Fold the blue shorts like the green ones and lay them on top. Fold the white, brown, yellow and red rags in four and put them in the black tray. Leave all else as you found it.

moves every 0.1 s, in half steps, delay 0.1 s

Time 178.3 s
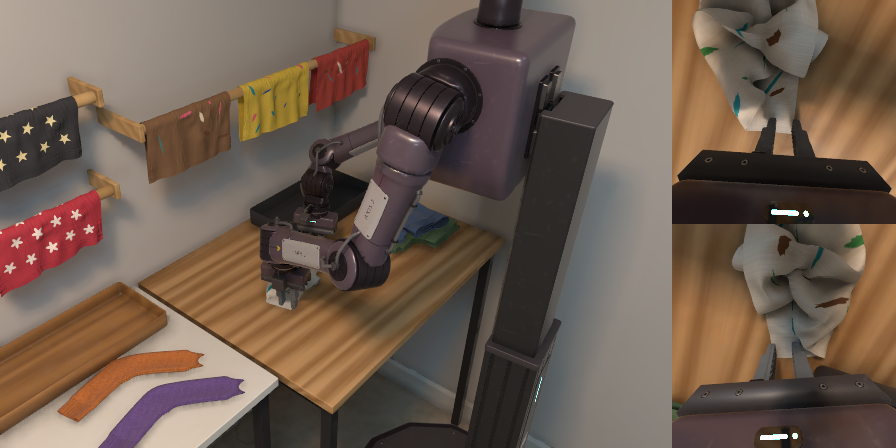C532 R492750604497599490403500526019e560644606 L477750552504599510592500461019e513662476

hold
R506504499500500500497 L503504497500500500497
hold
R506502499500500500497 L503504497500500498497
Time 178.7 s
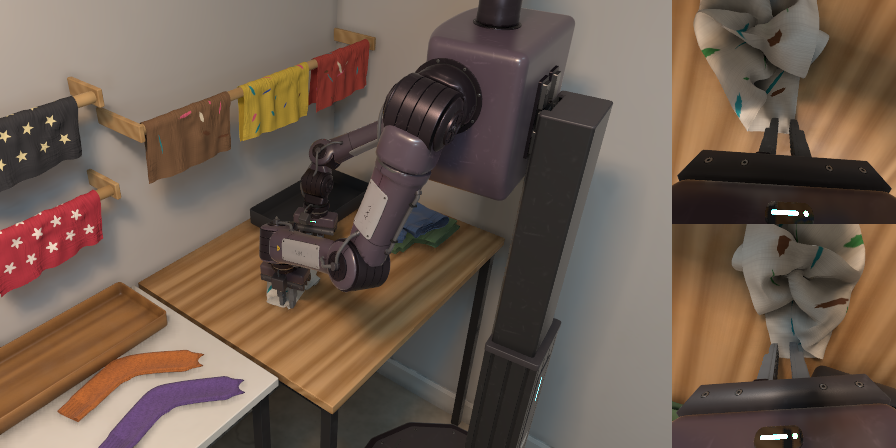C532 R492750604497599490403500526016e560644606 L477750552504599510592501461016e513662476

R506504499
R504504499500500500494 L503504497498500500494
R504504499500500500494 L503504497500500500494
R506504499500500498495 L503504497500500500495
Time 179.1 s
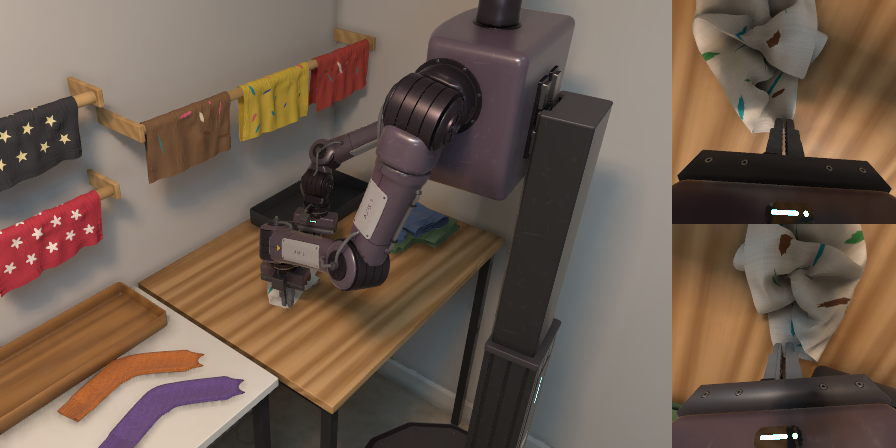C532 R492750604497599490403499526004e560645606 L477750553504599510592500461004e513662477

hold
R506504499500500500500
hold
L503506497
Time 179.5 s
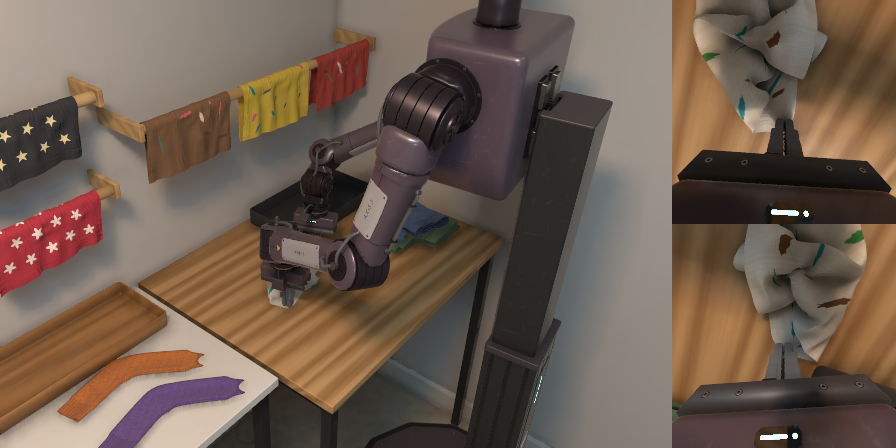C532 R492750604497599490403499525002e560644606 L477750553504599510592500461002e513662477

hold
hold
L503504497
hold
hold
L503506497
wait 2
Le508502506
Le523506509
